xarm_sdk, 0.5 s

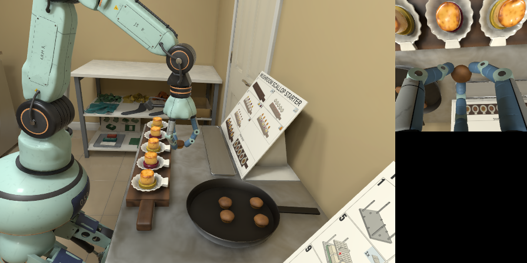R 366 -40 105, 0 0 -100, 50 86 0, 30, tips 0 -22 146, 20 11 147, -20 12 146. Base. Camera 385 -740 466, 5 91 -42, 100 -2 7
arm.set_servo_cartesian([366.0, -39.6, 104.8, -180.0, 0.3, 149.7])
arm.set_gripper_position(178)
arm.move_thumb(0.0, -22.2, 146.4)
arm.move_index(19.9, 11.4, 146.8)
arm.move_middle(-20.4, 11.8, 146.0)
base.move(0.0, 0.0, 0.0)

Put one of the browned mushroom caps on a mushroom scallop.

arm.set_servo_cartesian([306.5, 24.7, 113.6, -180.3, 0.0, 150.2])
arm.set_gripper_position(91)
arm.move_thumb(0.0, -17.6, 144.8)
arm.move_index(13.6, 7.7, 144.1)
arm.move_middle(-14.8, 8.3, 143.8)
base.move(-0.2, 0.2, 0.0)
